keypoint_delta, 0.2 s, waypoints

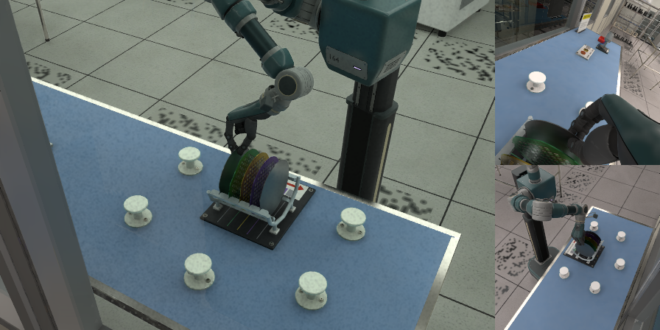R -22 813 1043, -14 97 -21, -89 -3 45, 0, tips 15 40 123, 23 52 125, 7 51 125, -10 43 56, -21 39 53. Base. Camera 981, 0 64 77, 100 0 0

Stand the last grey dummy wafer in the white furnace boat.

R500501501501499500501499500t500499500i500501500m500501500r500500500l500500501 B500500500
